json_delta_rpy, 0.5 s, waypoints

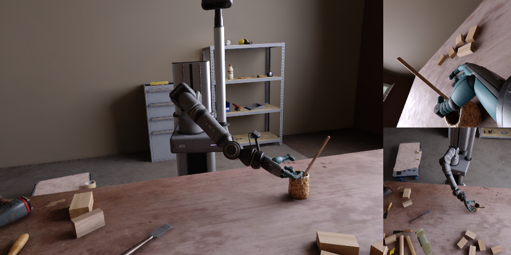R 568 374 129, -16 99 -1, 90 14 -42, 32, tips 13 9 92, 13 69 93, 6 37 60. Camera 1392 94 477, -97 -7 -24, -6 100 -6

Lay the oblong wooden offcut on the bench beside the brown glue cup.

{"arm": {"position": {"x": 9.7, "y": -65.5, "z": 2.0}, "rotation": {"roll": -0.1, "pitch": -0.2, "yaw": 0.1}, "grip": 0.42, "thumb": {"thumb_x": -0.5, "thumb_y": -1.5, "thumb_z": -0.8}, "index": {"index_x": -0.1, "index_y": 0.8, "index_z": -0.9}, "middle": {"middle_x": 0.0, "middle_y": 0.0, "middle_z": 1.5}}}
